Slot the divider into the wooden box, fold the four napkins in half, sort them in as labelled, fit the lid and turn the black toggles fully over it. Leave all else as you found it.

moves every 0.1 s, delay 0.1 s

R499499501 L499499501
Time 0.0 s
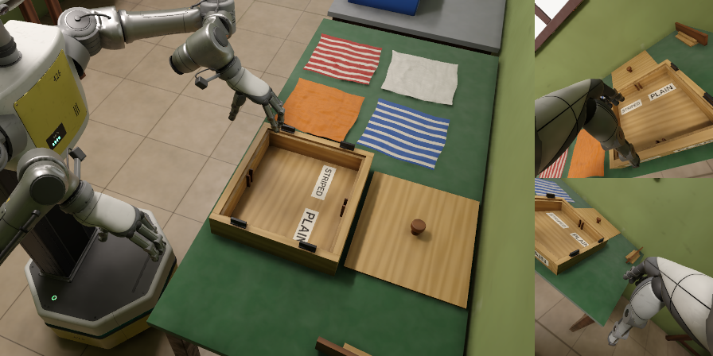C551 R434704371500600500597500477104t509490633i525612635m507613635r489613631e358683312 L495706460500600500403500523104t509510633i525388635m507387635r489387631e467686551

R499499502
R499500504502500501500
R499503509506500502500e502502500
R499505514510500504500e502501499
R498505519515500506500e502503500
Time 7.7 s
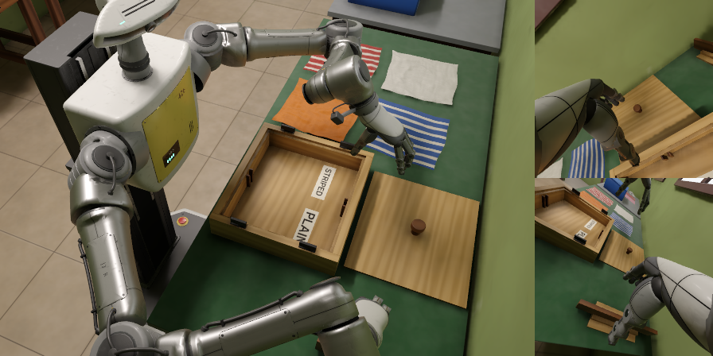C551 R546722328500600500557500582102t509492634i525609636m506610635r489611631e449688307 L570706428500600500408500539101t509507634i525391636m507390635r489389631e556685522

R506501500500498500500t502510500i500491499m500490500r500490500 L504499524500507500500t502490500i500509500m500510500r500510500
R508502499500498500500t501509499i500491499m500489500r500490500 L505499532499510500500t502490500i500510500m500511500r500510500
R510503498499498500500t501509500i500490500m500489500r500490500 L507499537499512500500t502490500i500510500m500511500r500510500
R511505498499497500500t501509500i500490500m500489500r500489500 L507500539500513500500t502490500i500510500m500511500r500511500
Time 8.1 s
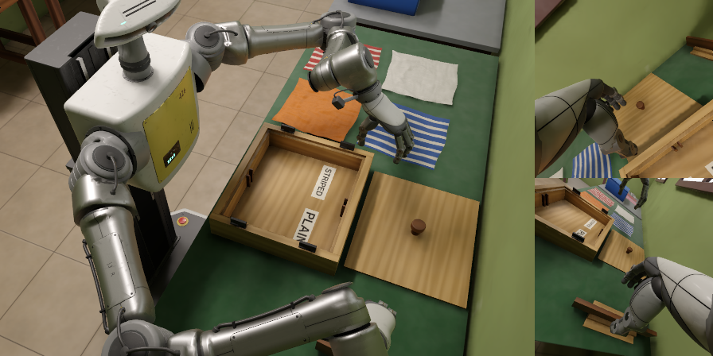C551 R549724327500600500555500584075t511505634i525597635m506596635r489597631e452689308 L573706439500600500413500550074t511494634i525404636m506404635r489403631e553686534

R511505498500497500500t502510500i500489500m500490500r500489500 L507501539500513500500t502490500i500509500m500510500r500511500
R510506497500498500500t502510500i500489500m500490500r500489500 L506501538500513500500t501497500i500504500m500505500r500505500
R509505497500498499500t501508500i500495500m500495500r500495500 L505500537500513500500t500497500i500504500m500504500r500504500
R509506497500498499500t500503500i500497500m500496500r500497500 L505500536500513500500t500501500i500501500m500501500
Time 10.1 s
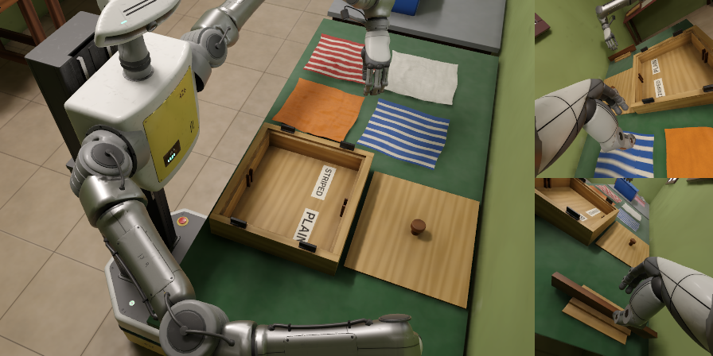C551 R564739321500600500546500589043t514521634i525580635m506581635r489582631e472694319 L576713509500600499496501600049t513482634i525416635m506416635r489416631e510668588

R500513500 L493503525500514500500
R499517500 L494504524500513501500
R499521500 L495503523501512501500
R499523500 L496503518501511500500
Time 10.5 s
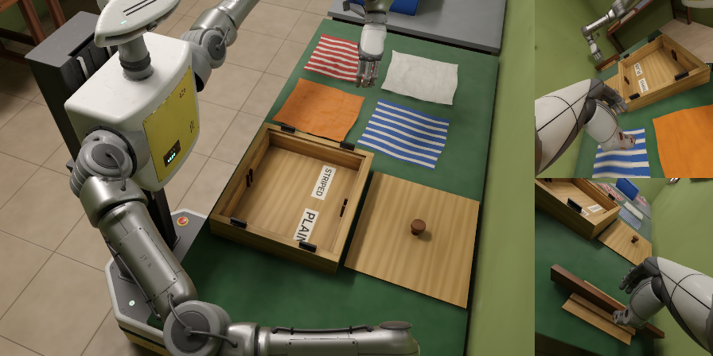C551 R565746321500600500545500589043t514521634i525580635m506581635r489582631e473697320 L574714519500600499516501599049t513482634i525416635m506416635r489416631e507667589

R498522500 L496502514501509500500
R498516500e504503503 L497501509501506500500
R499509500e504500503 L497500505501503500500
R498503499e504501503
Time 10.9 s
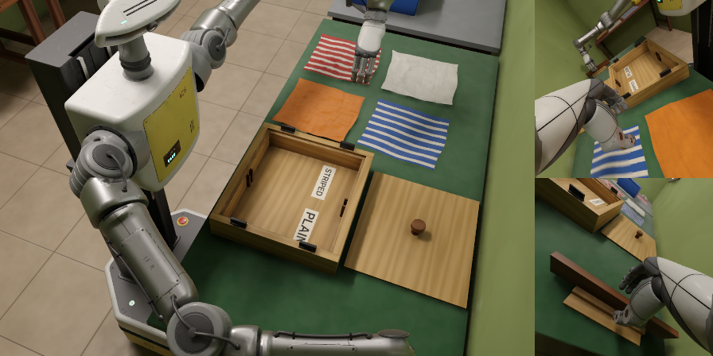C551 R565755321500600500545500589043t514521634i525580635m506581635r489582631e473701322 L573715525500600499527501596049t513482634i525416635m506416635r489416631e507667590

R498501500 L498499501
hold
hold
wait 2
R498499499 L498498499
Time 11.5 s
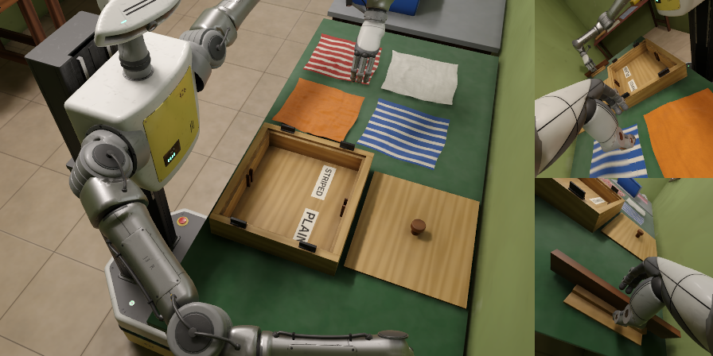C551 R565756321500600500545500589043t514521634i525580635m506581635r489582631e473702322 L573715525500600500527500596049t513482634i525416635m506416635r489416631e507667590

R498499498
hold
L498498500
hold
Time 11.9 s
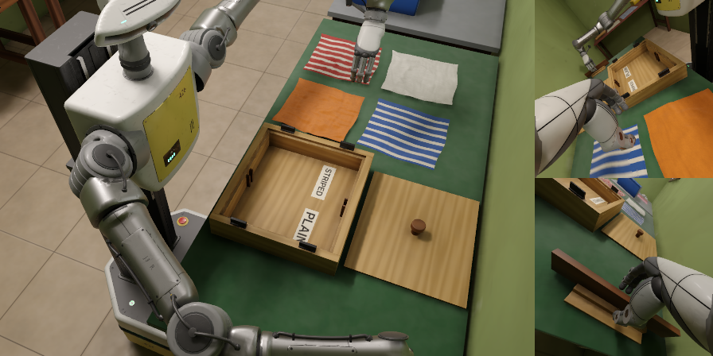C551 R565756321500600500545500589043t514521634i525580635m506581635r489582631e473702322 L573715525500600500527500596049t513482634i525416635m506416635r489416631e507667590

hold
Rt501503500i500497500m500497500r500496500
Rt501505500i500495500m500496500r500495500
Rm500496500r500495500
Rt501504500i500496500m500496500r500495500
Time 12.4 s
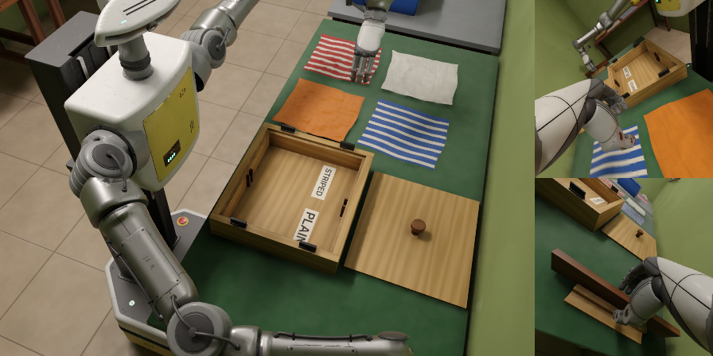C551 R565756321500600500545500589038t514523634i525577635m506578635r489578631e473701322 L572715525500600500527500596049t513482634i525416635m506416635r489416631e506667590

Rt501503500i500496500m500496500r500495500
Rt500503500i500496500m500496500r500495500
Rt501503500i500496500m500496500r500495500
Rt501503500i500496500m500496500r500495500
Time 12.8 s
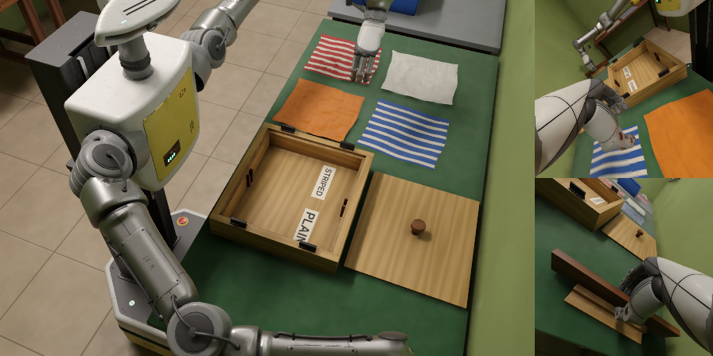C551 R565756321500600500545500589029t515528634i525572635m506573635r489572631e473701322 L572715525500600500527500596049t513482634i525416635m506416635r489416631e506667590

Rt501504500i500495500m500496500r500495500
Ri500495500m500496500r500495500
Rt501503500i500495500m500496500r500495500
Rt501503500i500495500m500496500r500495500
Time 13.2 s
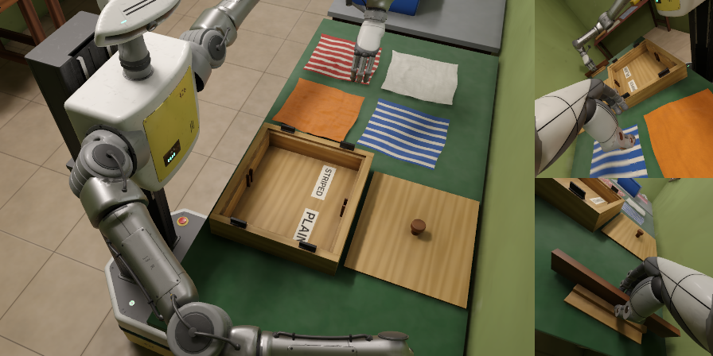C551 R565756321500600500545500589019t515532634i525566635m506568635r489566631e473701322 L572715525500600500527500596049t513482634i525416635m506416635r489416631e506667590

Rt501504500i500495500m500496500r500495500
Ri500495500m500496500r500495500
Rt500501500i500495500m500496500r500494500
Rt500499500i500500499m500496500r500500499
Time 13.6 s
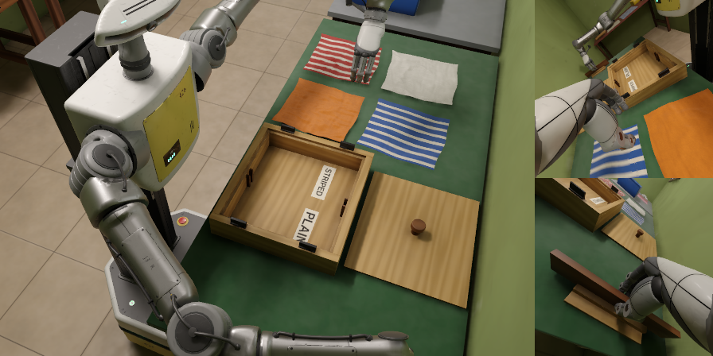C551 R565755321500600500545500589011t516535634i525561636m506563635r489560632e473701322 L572715525500600500527500596049t513482634i525416635m506416635r489416631e506667590

Ri500501499m500496500
Rm500496500
Rt501508498i499496499m500499499r500499500
Rt502523493i498488496m500495497r500498499
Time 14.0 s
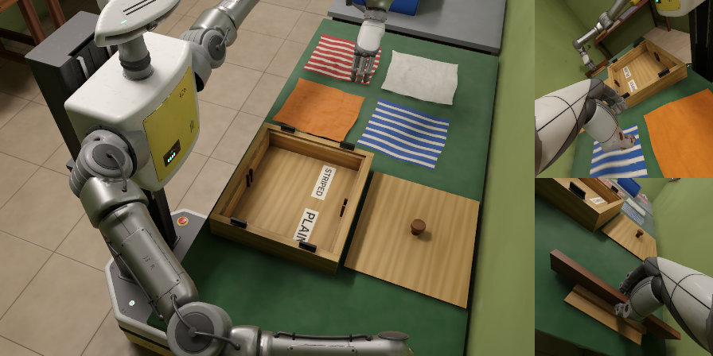C551 R565755321500600500545500589011t516533634i525561635m506559636r489560631e473701322 L572715525500600500527500596049t513482634i525416635m506416635r489416631e506667590

Rt504535485i497482492m500491494r500496498
Rt504537483i496480491m499488494r500495498
Rt504536483i496479490m499487494
Rt504536483m499488494
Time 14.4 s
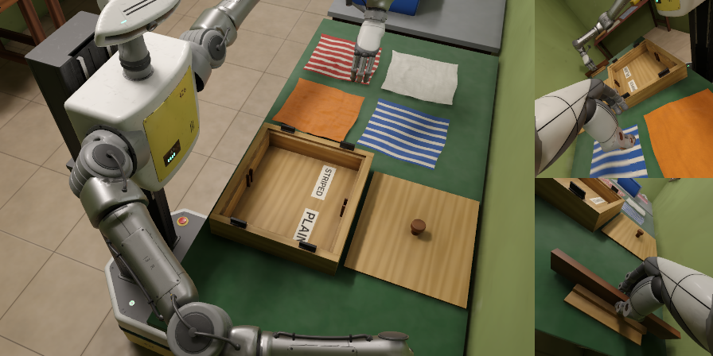C551 R565756321500600500545500589006t516537634i528559635m507559635r489559631e473702322 L572715525500600500527500596049t513482634i525416635m506416635r489416631e506667590

Rt505537482i492481491
Rt504536483i497479490
Rt504536483i498479490
Rt504536483
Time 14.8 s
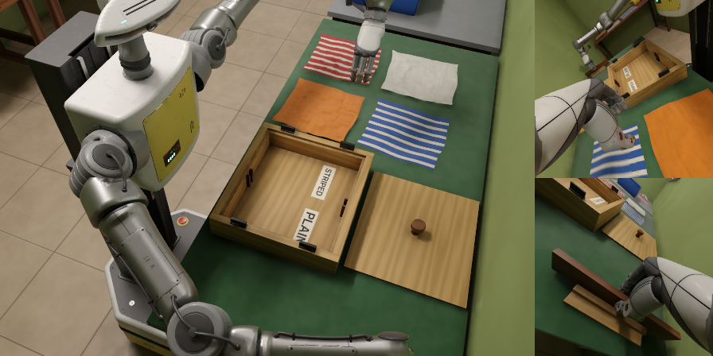C551 R565756321500600500545500589006t516537634i522559635m507559635r489559631e473701322 L572715525500600500527500596049t513482634i525416635m506416635r489416631e506667590

R499497500t504536483
R499494500t504536483
R498489500t504536483
R498483500t504536483
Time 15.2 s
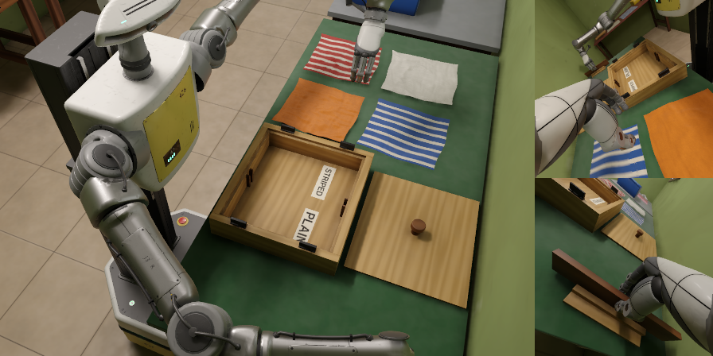C551 R565755321500600500545500589006t516537634i524559635m507559635r489559631e473701322 L573715525500600500527500596049t513482634i525416635m506416635r489416631e506667590

R498476501t503536483 L498499500
R498472503t503536483
R495471508t503536483
R491470514500499500500t503536483
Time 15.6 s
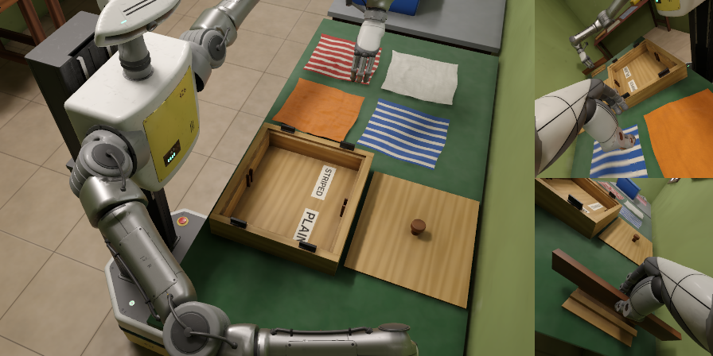C551 R564746321501600500545500589006t516537634i524559635m507559635r489559631e472697320 L572715525500600500527500596049t513482634i525416635m506416635r489416631e506667590

R488471521500498500500t503536483
R487475525t503536483
R487481527500499500500t503536483e491495493
R487487526t503536483e492497494
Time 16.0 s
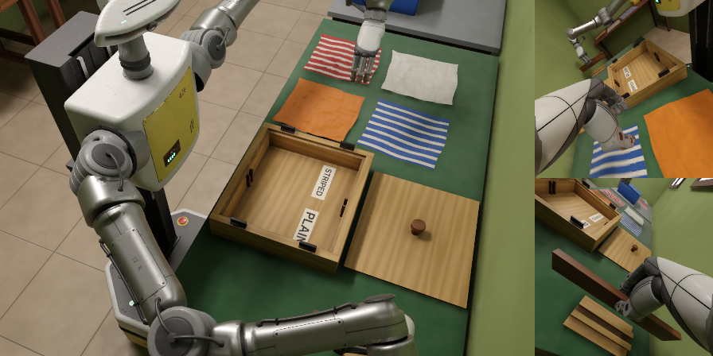C551 R560734330501600499544500590006t516537634i524559635m507559635r489559631e467694316 L572715525500600500527500596049t513482634i525416635m506416635r489416631e506667590

R488492526501499501500t503536483e492499496
R488494527t503536483
R488494528501499500500t503536483
R488494530t502536483
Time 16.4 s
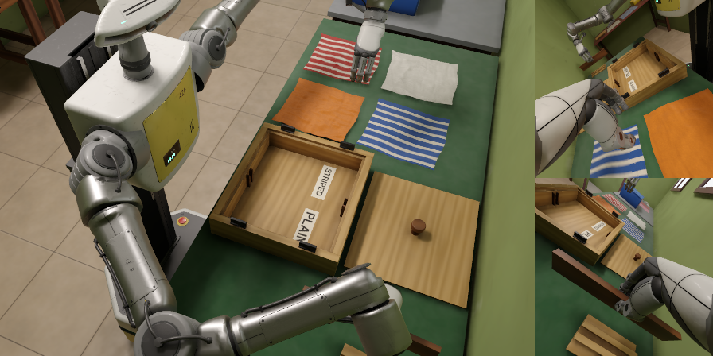C551 R556730341500600499542501591006t516537634i524559635m507559635r489559631e462693313 L572715525500600500527500596049t513482634i525416635m506416635r489416631e507667590

R488495531501499500500t502536483
R489496531501499500500t502536483
R489496532t502536483m499488493
R488496533500499500500t502536483
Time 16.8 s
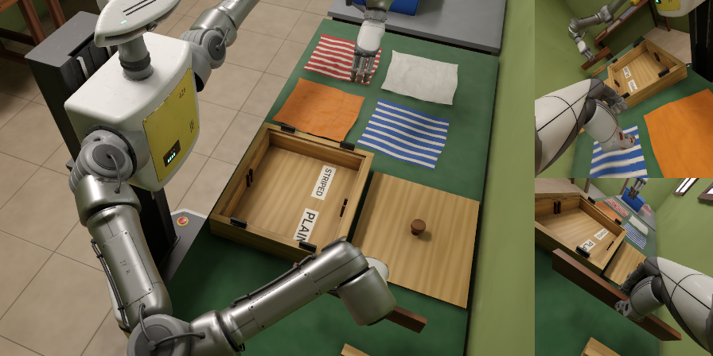C551 R551728355500600499541500591006t516537634i524559635m507559635r489559631e460694312 L572715525500600500527500596049t513482634i525416635m506416635r489416631e507667590

R488496533t502536483
R488496533501499500500t502536483
R488497534t502536483
R488498533t502536483e506500503
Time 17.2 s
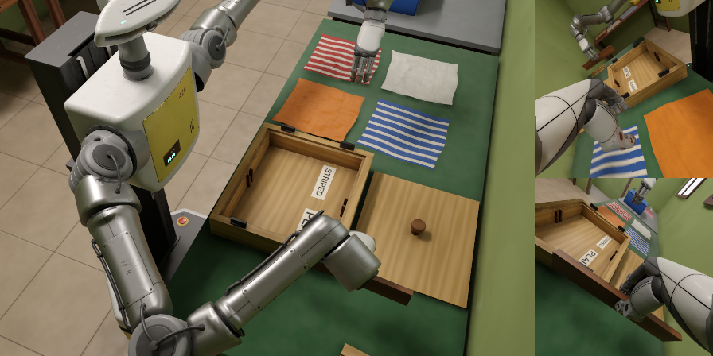C551 R547727369500600499540501592006t516537634i524559635m506559635r489559631e460695312 L572715525500600500527500596049t513482634i525416635m506416635r489416631e507667590

R489498533t502536483
R489498533500499500500t501535483
R489498532t501535483
R488498532501499500500t501535483
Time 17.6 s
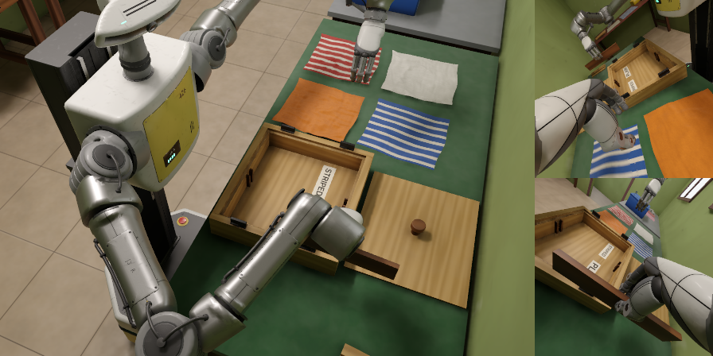C551 R542727384500600499539501592006t516537634i524559635m506559635r489559631e463695314 L572715525500600500527500596049t513482634i525416635m506416635r489416631e507668590

R488499532t501535484
R488500533t501535484
R489499533500499500500t501535484
R489499533t501535483
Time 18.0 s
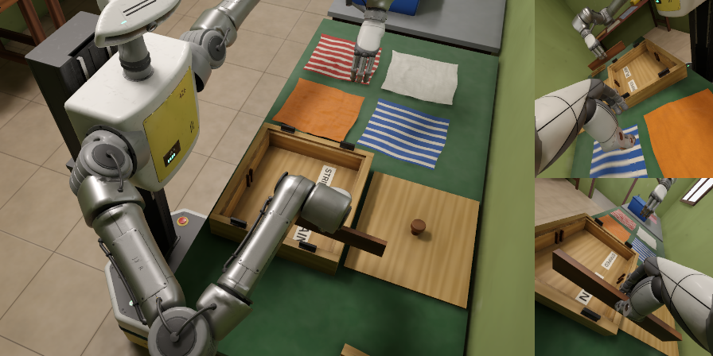C551 R538727398500600500539500592006t516537634i524559635m506559635r489559631e468697317 L572715525500600500527500596049t513482634i525416635m506416635r489416631e507668590

R488500534t501535483
R488500534501499499500t500535484
R488500533t500535484
R488501533501499500500t500535484
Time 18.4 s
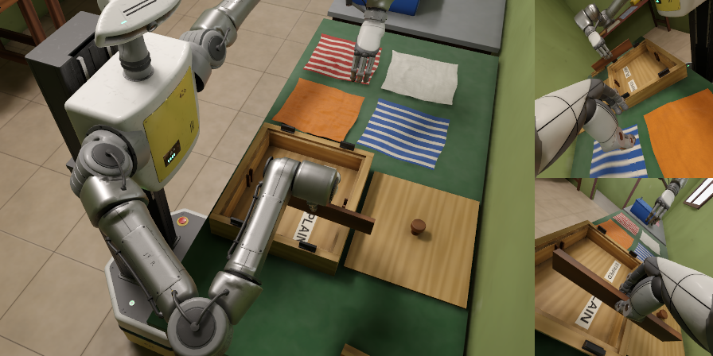C551 R533727413500600499538501593006t516537634i524559635m506559635r489559631e474698322 L572715525500600500527500596049t513482634i525416635m506416635r489416631e507668589

R489501532t500535484
R490501531500499500500t500535484
R490501530t500535484
R490502529t500535484
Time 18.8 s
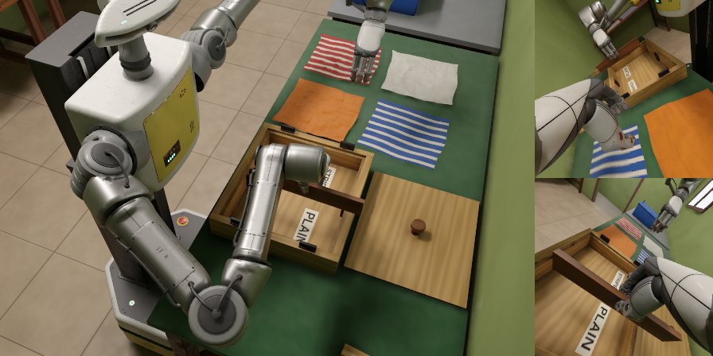C551 R529728428500600500536500593006t516537634i524559635m506559635r489559631e482700329 L572715525500600500527500596049t513482634i525416635m506416635r489416631e507668589

R491504527t500535484
R492507524t500535484
R494511520t499535484
R495515515t499535484
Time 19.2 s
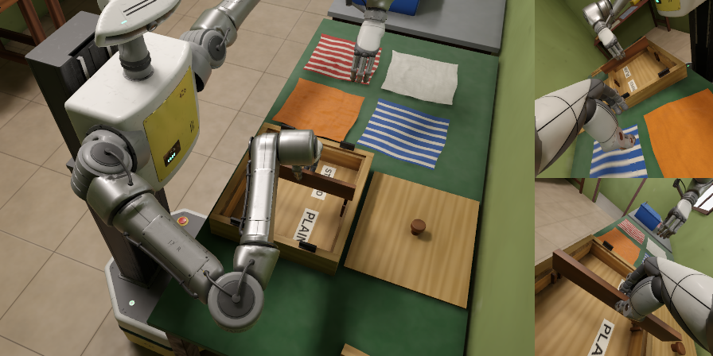C551 R526730440500600499536501593006t516537634i524559635m506559635r489559631e489703336 L572715525500600500527500596049t513482634i525416635m506416635r489416631e507668589

R496514511t499535484
R497510507t499535484
R498504503t499535484
Rt499535484
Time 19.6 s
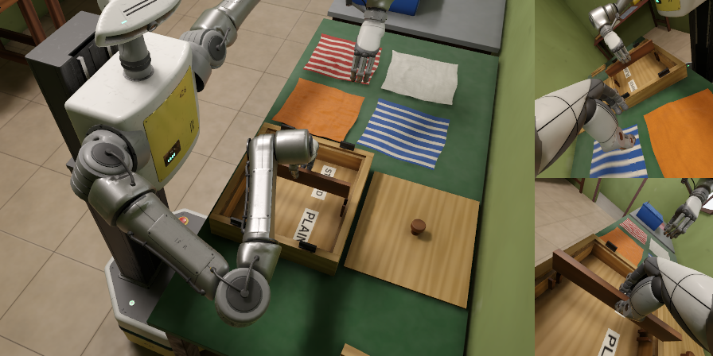C551 R525736445500600500536500593006t516537634i524559635m506559635r489559631e490708340 L572715525500600500527500596049t513482634i525416635m506416635r489416631e507668589

Rt499535484
Rt499535484
Rt499535484
R499500499t498535484
R499501500t498535484
R499502500t498535484
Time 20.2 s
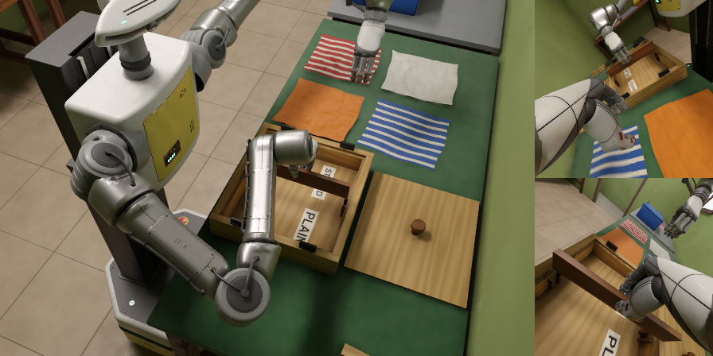C551 R525736445500600500536500593006t516537634i524559635m506559635r489559631e490708340 L572715525500600500527500596049t513482634i525416635m506416635r489416631e507668589

R499503500500499500500t498535484m500488494
R499505499t498535484
R499507499500499501500t498535484m499488494
R499507499501499501500t498535484
